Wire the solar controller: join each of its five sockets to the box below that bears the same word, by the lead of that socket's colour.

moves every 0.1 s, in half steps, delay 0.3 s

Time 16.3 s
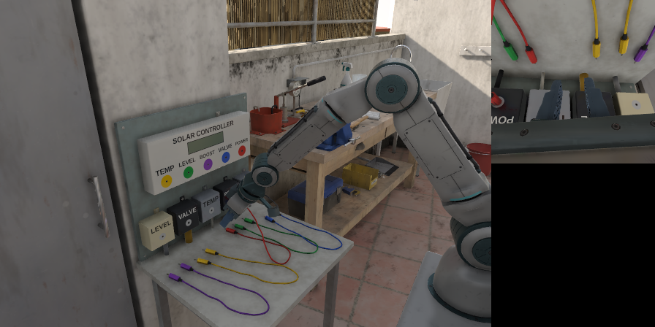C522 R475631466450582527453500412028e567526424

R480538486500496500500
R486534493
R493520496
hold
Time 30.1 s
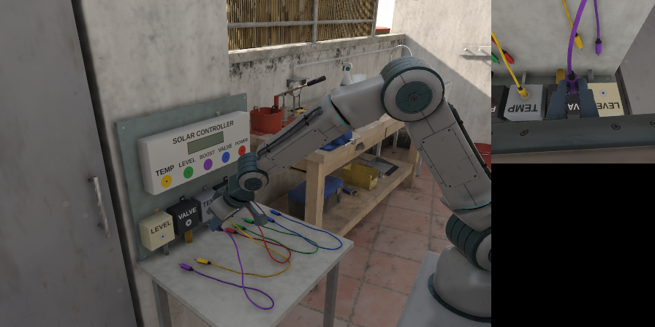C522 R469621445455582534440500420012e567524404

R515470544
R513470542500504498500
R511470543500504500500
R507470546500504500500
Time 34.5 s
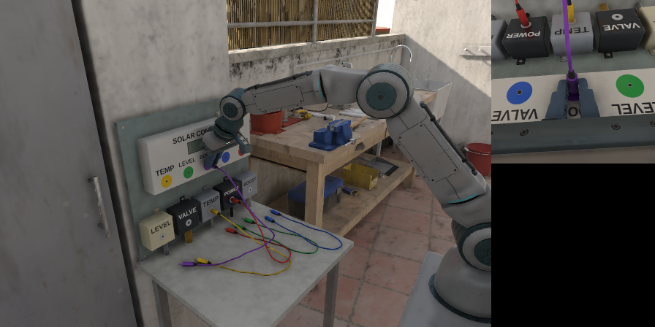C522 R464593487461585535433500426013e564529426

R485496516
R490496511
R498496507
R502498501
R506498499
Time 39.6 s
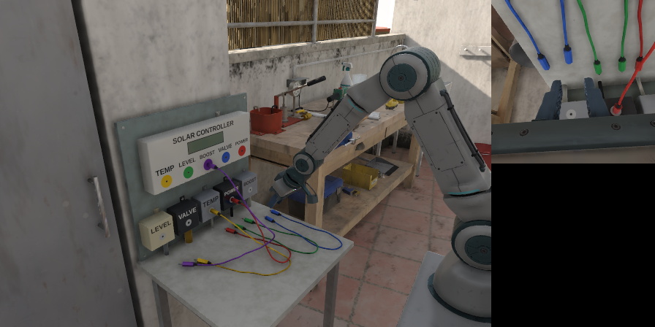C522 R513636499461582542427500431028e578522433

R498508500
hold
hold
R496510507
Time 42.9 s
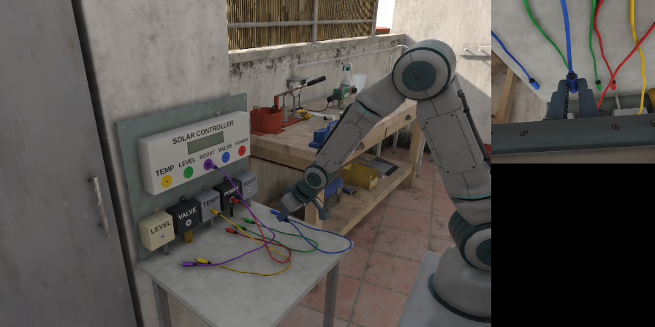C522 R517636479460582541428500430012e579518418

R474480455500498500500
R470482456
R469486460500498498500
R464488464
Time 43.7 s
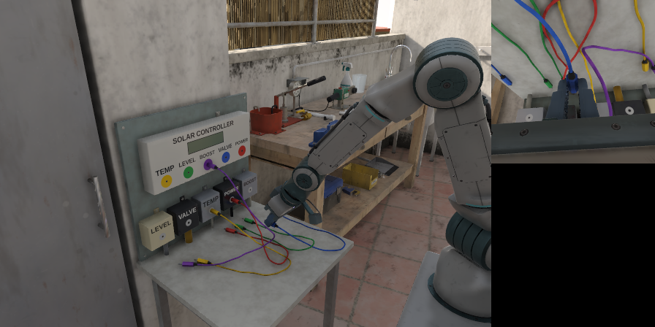C522 R506628460460583539430500429012e579517399

R451496479500498500500
R449498484500498500500
R446498489
R443500496500498500500
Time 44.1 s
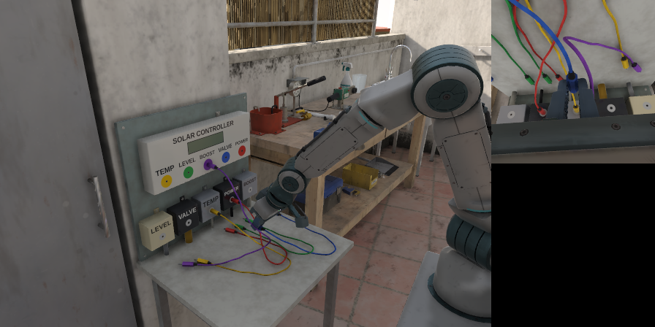C522 R496626453459583539431500428012e575520393

R442502498
R445504504498498500500
R446506505
R446506514
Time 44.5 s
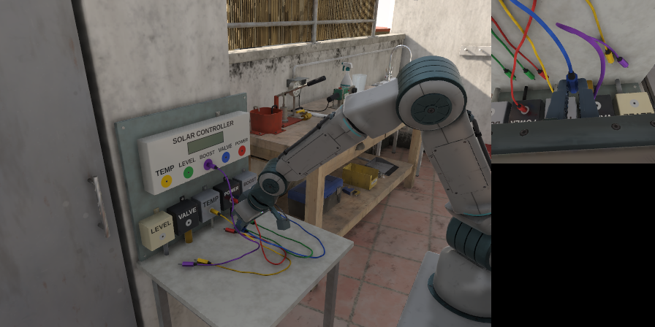C522 R484626451459583538432500427012e568524391

R443508519
R444512522500498500500
R445512528
R443514535
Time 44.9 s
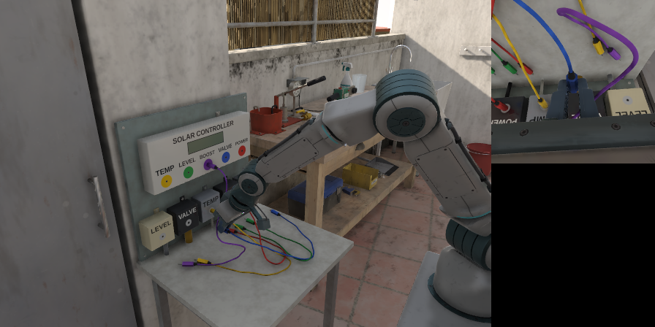C522 R472627453459583537432500426012e560529393

R442516539
R451514535
R465510525
R483502513
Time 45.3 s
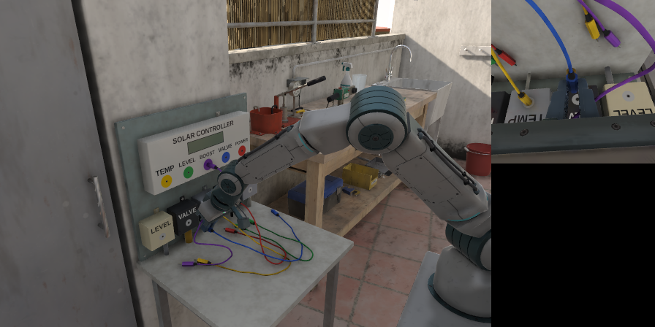C522 R460630459459583537433500426012e551537398

R495500505
hold
hold
hold
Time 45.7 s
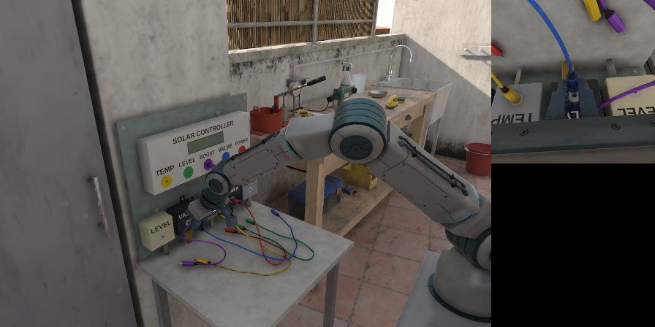C522 R454632464459583537433500426012e546543403

R493502506
R489502513
R487504514
R488500511
R488500511
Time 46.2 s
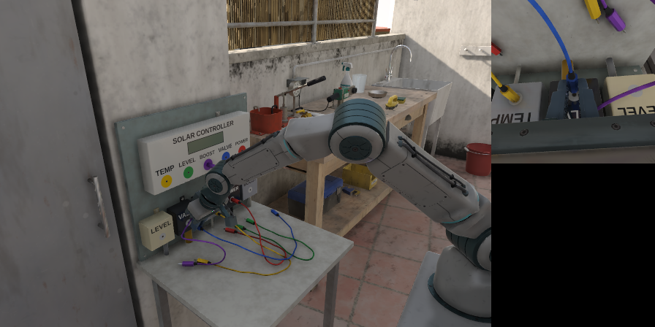C522 R453632464459583537433500426012e545543403

R487500514
R485500516
R482498517
R477498522502500501500
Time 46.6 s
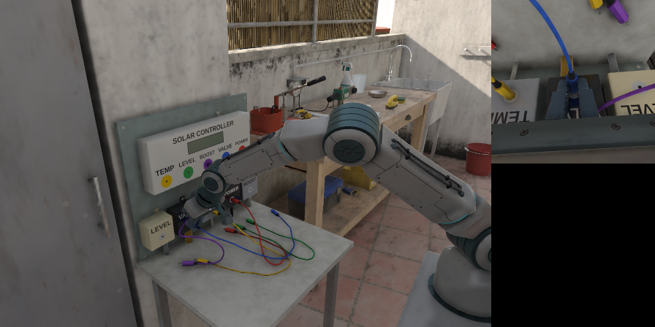C522 R450633467459583537433500426012e543546405

R475500523
R478498520
R478498520
hold
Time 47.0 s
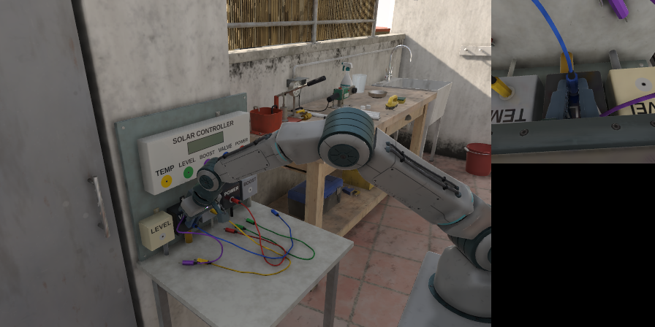C522 R449633469461584536433501426013e541548408

R480498519
R480498519504500507500
R484498517
R488498511
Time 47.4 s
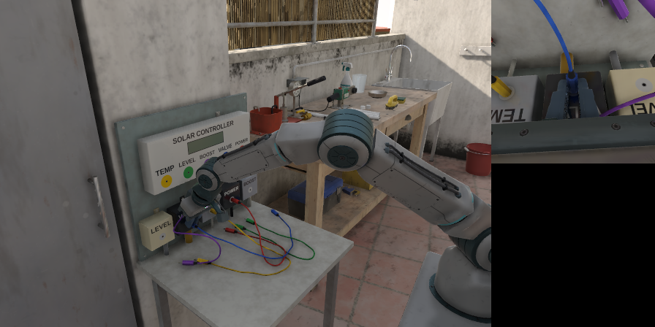C522 R448633469461585536433501426012e541549408

R495496505
R502496501
R503496497
R504496499
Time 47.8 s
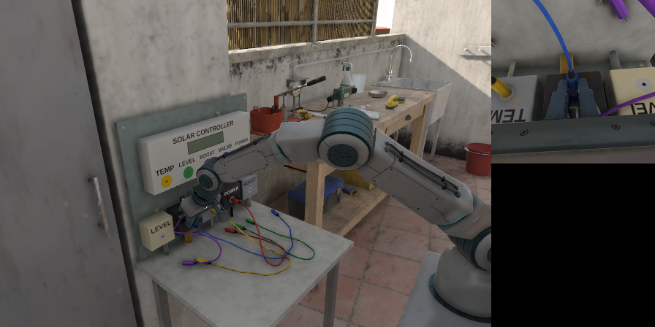C522 R448633469461585536433500426012e541549408

hold
R504496499
R503496497
hold
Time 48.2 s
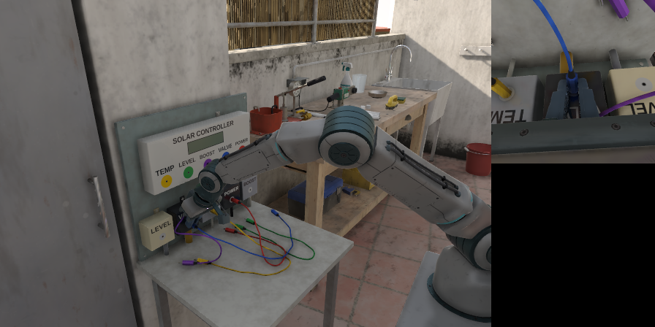C522 R449633469459583537433500426012e542547407

R503496497500500500516
R502496500
hold
hold
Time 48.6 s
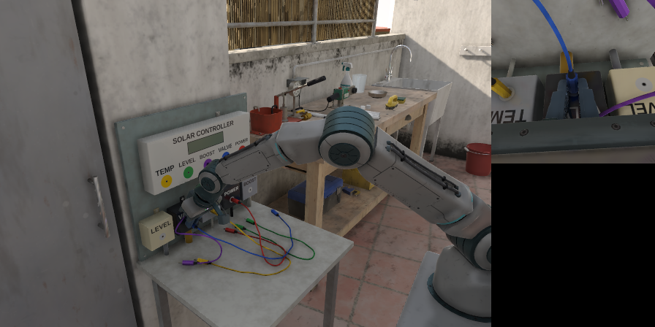C522 R449633469459583538433500426012e542547407

R501500504
hold
hold
hold
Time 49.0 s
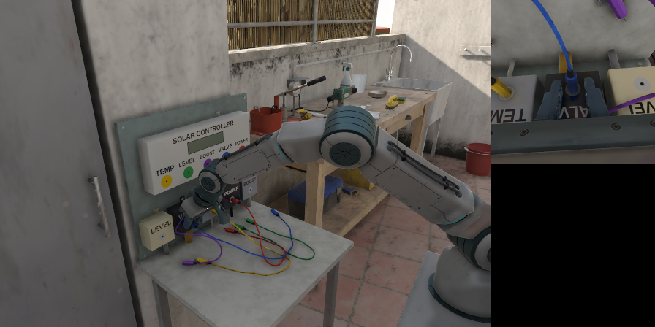C522 R449633468459583537433500426028e542547407

hold
hold
R508484492
R514468482
R517458471
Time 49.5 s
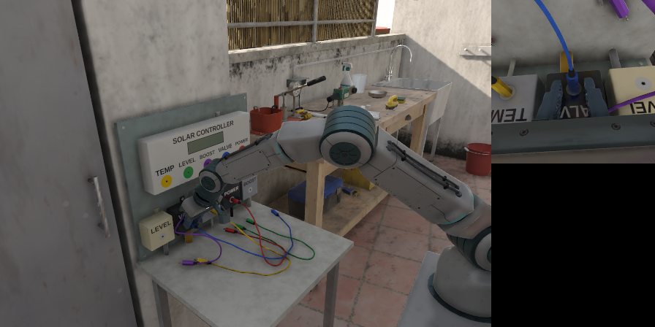C522 R449633469459583537433500426028e542547407

R517464463
R521472460
R526476465
R535482475
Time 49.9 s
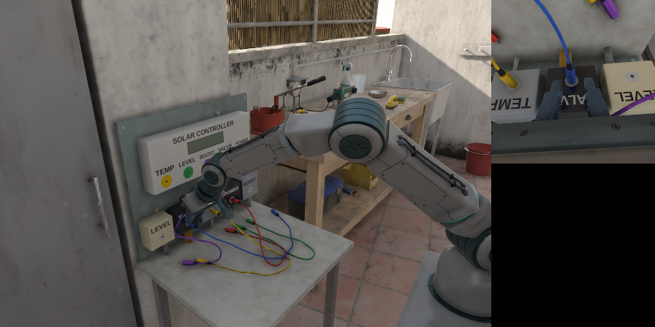C522 R451626464458583537433500426028e546543404

R544488487
R551492497
R554494503
R554498509
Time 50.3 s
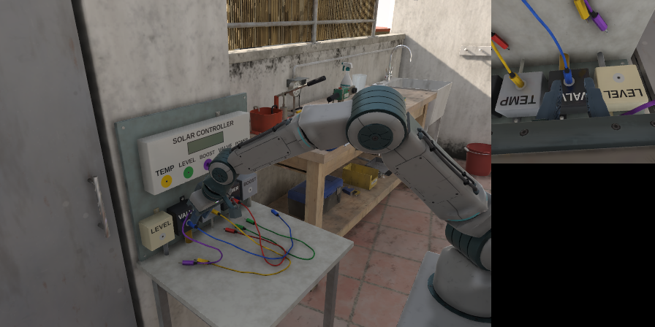C522 R458622458458583537433500426028e551537398

R553500515500500500500
R554502519
R555502521
R553504524
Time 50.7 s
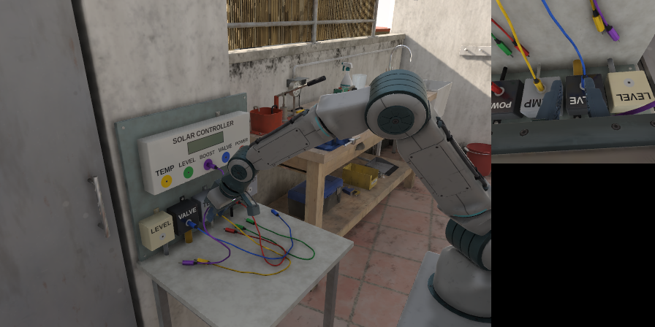C522 R469621459458583537433500426028e559530398

R552508526500498500500
R550508527
R546508528
R545512530
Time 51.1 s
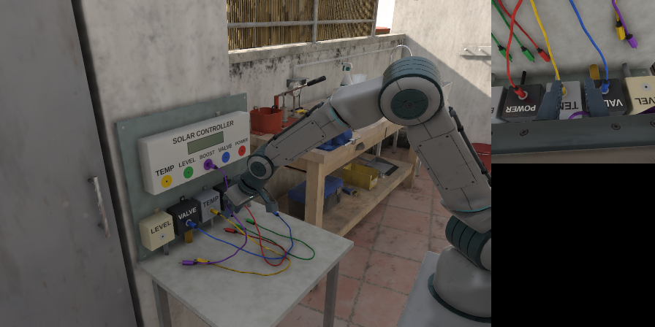C522 R479621463458583538433500426028e566525401

R544514534500500502500
R543516539
R541518539
R536520538
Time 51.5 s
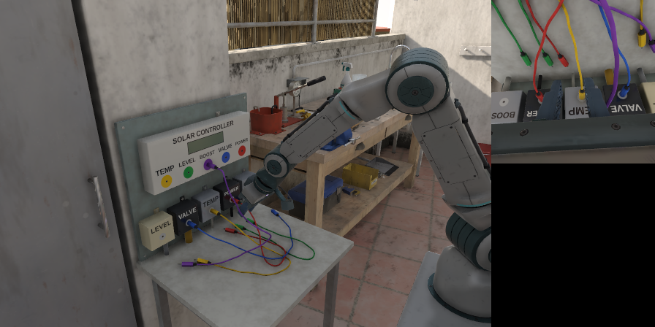C522 R491624470458583537433500425028e571521406

R531522540
R525524541
R519528543
R511530545
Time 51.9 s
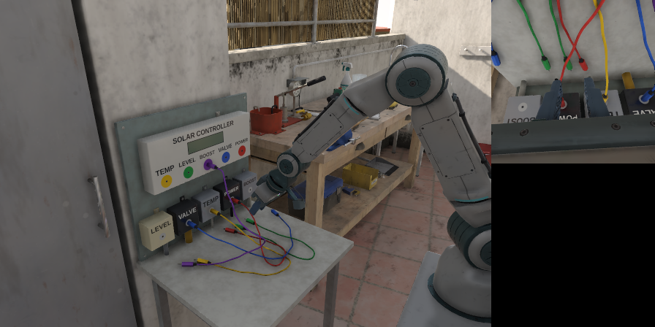C522 R499628478457582538434500425028e574520415

R504534547
R491538548
R483542546
R479538540
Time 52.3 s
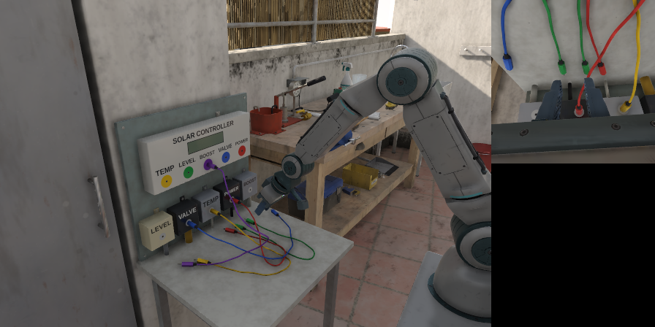C522 R502633487457582538433500425028e574522425

R481528530
R489514515
hold
hold
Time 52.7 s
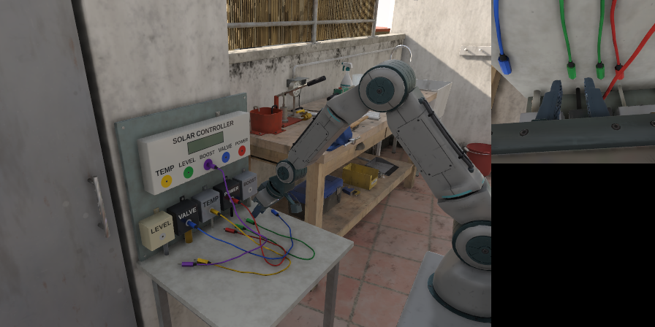C522 R499642497457582538433500426028e570528435

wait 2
R494510508
R489522513
R484532517
R484532517
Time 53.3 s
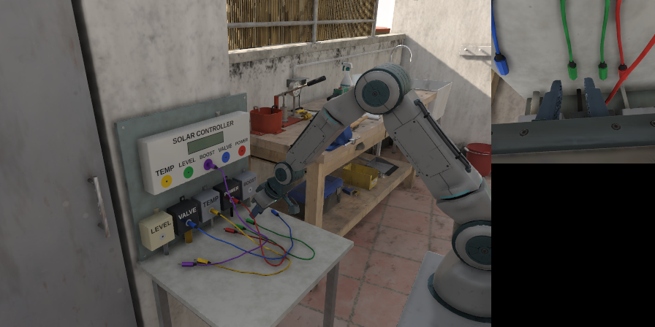C522 R498643498457582538433500425028e568530437

R485528514
R486524512
R491516506
hold
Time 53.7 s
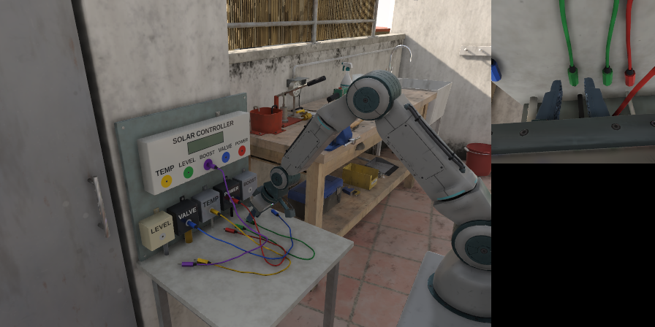C522 R495648501457582538433500425028e564535441

hold
R502498500502500500472
hold
R500500500
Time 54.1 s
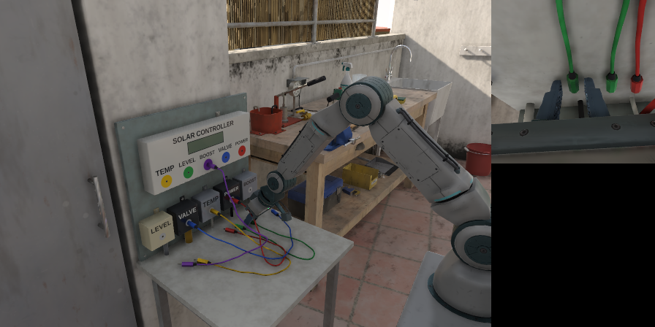C522 R493653503457582538433500425028e562538443

hold
hold
hold
R506486490
R515468480
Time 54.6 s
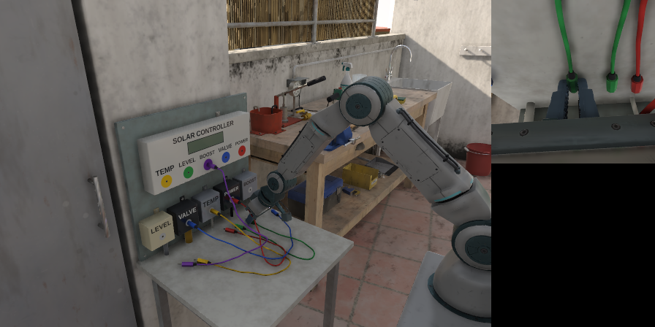C522 R493652503457582538433500425012e562538443

R524446465
R530434455
R526436454
R521448460
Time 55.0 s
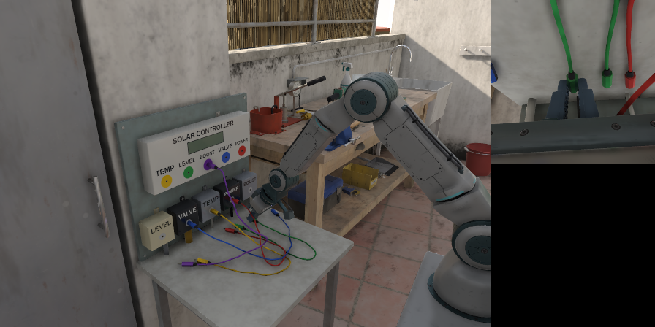C522 R495648500457582539433500425012e564535440

R515456461
R514456457
R509456454
R505460455
